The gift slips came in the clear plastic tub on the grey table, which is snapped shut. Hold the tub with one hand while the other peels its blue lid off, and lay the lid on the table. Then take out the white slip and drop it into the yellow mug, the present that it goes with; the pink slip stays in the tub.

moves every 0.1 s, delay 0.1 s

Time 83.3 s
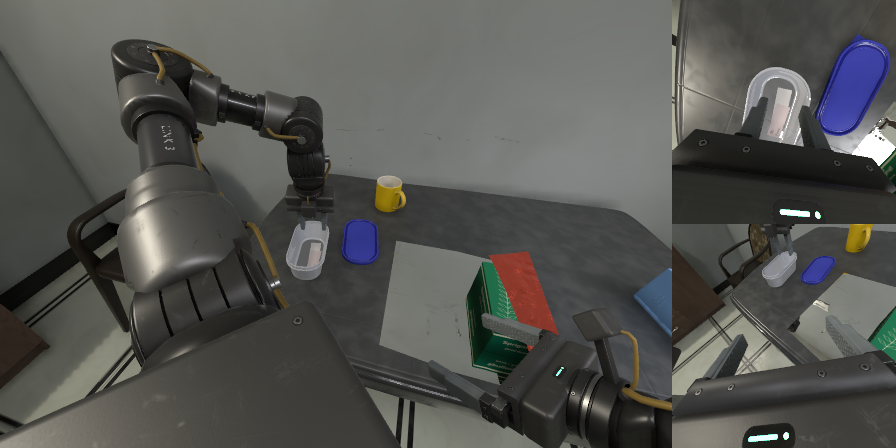C538 R542593300448547571581500559110e620579209 L484618394501598521600500495045e430526366

L500511499500500500485
L500523499500500500483
L500527500
L500526501
L500521501
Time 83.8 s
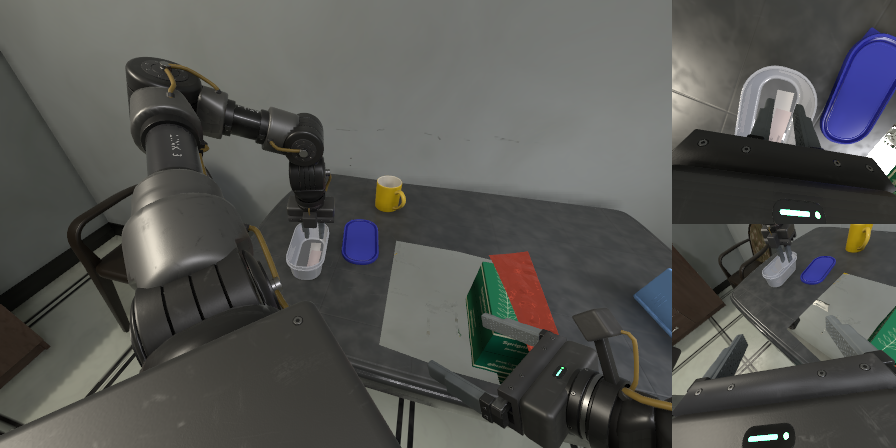C538 R542593300448547571581500559110e620579209 L484627394501598521600501495028e430531368

L500517500
L500512500
L500508500
L500506500
L500505500
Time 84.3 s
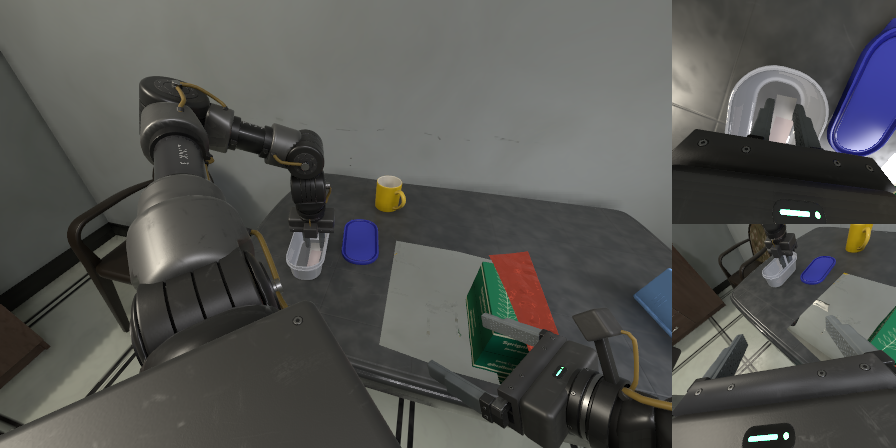C538 R542593300448547571581500559110e620579209 L484634394501598521600500495028e431538370

L500503500
L500503500500500500473
hold
hold
hold
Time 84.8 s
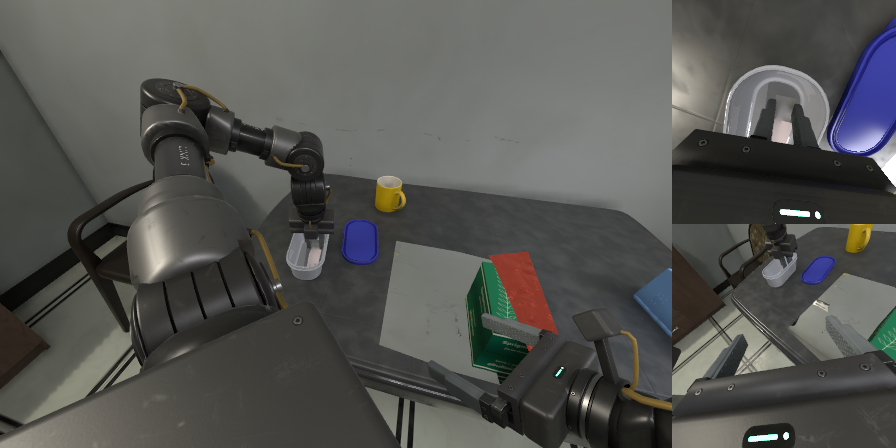C538 R542593300448547571581500559110e620579210 L484635395501598521600500495017e431539370

hold
hold
hold
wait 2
L499498499506500499500
L499492499512500499500
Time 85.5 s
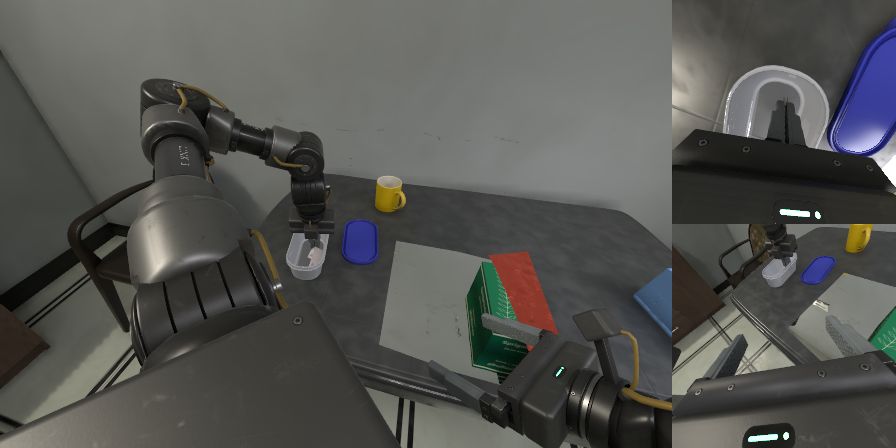C538 R542593300448547571581500559110e620579210 L484635395501598521600500495002e431539370

L500488500516500499500
L500487500517500500500
L500487501518500499500
L500487502518500499500e509500504
L499485504518500500500e516494506
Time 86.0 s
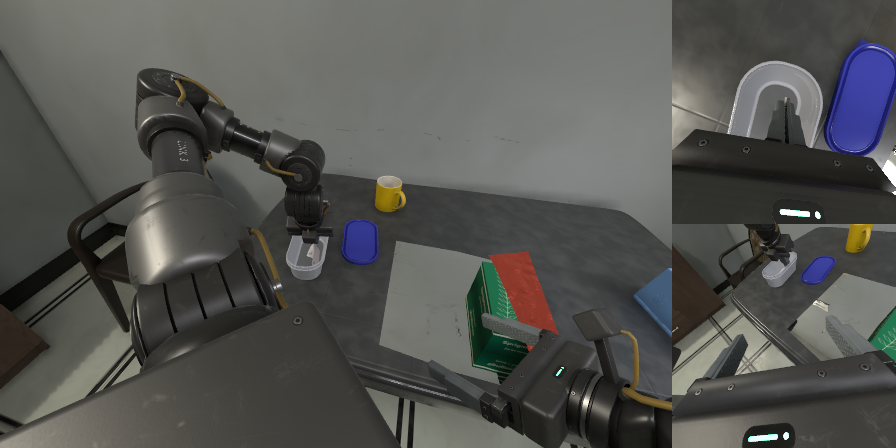C538 R542593300448547571581500559110e620579209 L484629395503588547600500495002e431535369

L500484506517500500500e523487507
L502482511513500499500e520481503
L502480515509500499500e509481498
L501478517506500500500e496484494
L500478516503500500500e490486491
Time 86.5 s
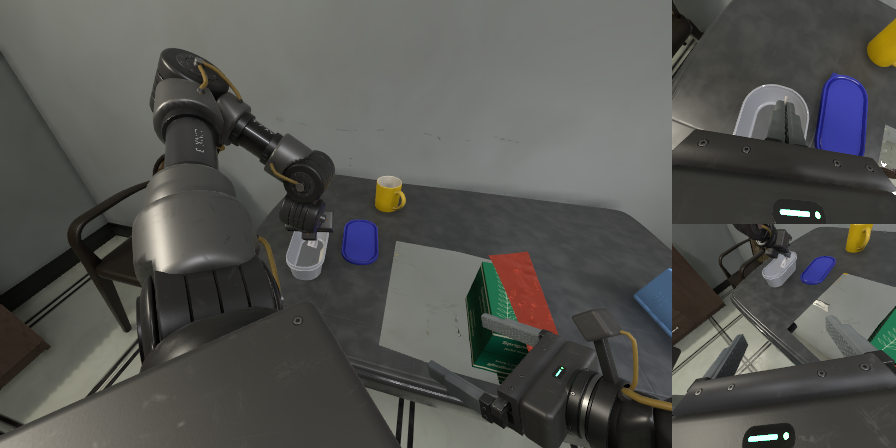C538 R541593300448547571581500559110e619579209 L484620399503573569600500495002e439529371

L500485510
hold
hold
hold
L507484506504507498500e488486489
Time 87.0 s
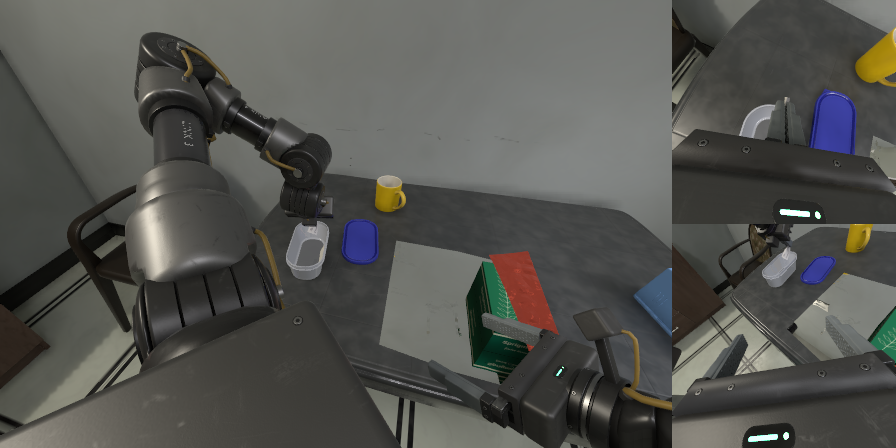C538 R542593300448547571581500559110e620579209 L484614404503571570600500495002e436524368

L514468514508513497500e471484480
L526467521509516497500e467501484
L539479526509517496500e476522496
L547487530510517496500
L548488530510517496500
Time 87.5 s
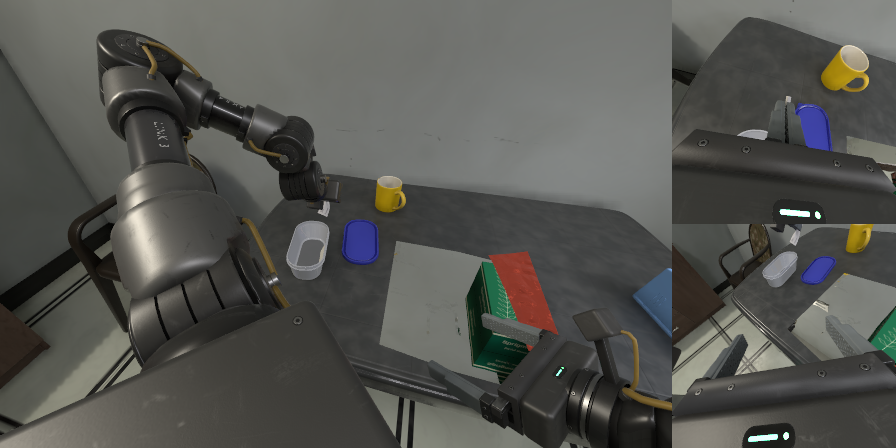C538 R542593300448547571581500559110e620579210 L495603413522562576596498474002e426525364

L548485529510517496500
L548484528510517496500
L548485528510518495500
L546487527510517495500
L530491518507511497500
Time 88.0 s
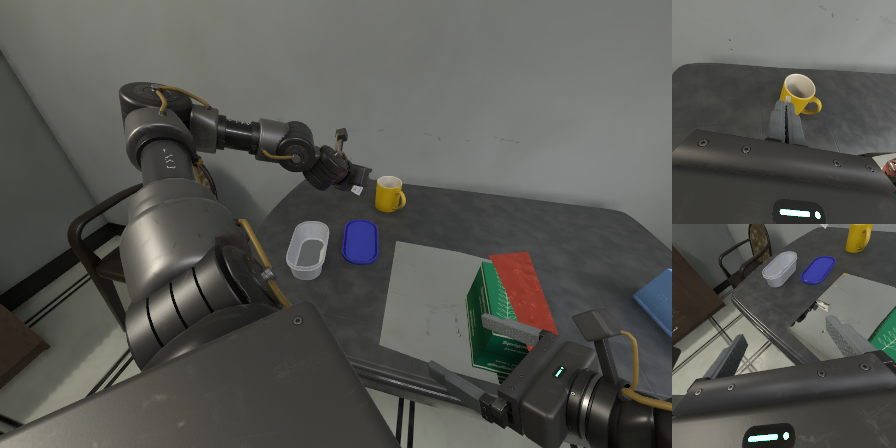C538 R542593300448547571581500559110e620579209 L520596428549546574584499446002e425541368

hold
L501498500
hold
hold
L513502512502500498500
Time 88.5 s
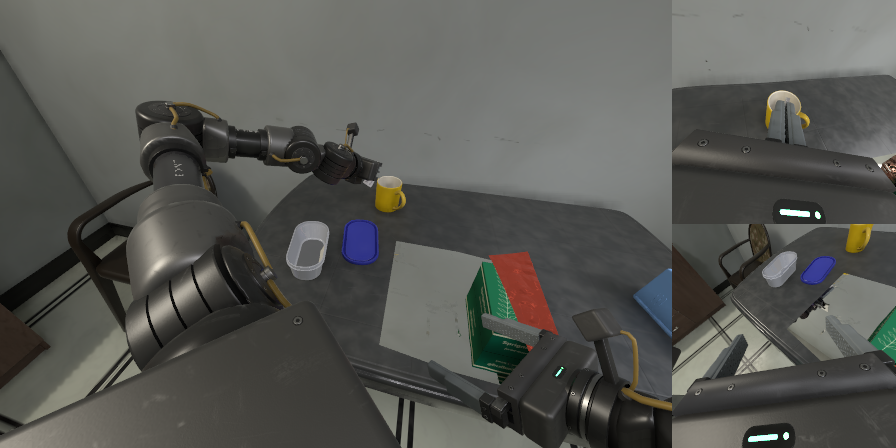C538 R542593300448547571581500559110e620579210 L527593433557540572578500438002e427547370

L526502523505500496500
L531504528507500495500
L530504528507500494500
L524506522506500495500
L518509515504500497500
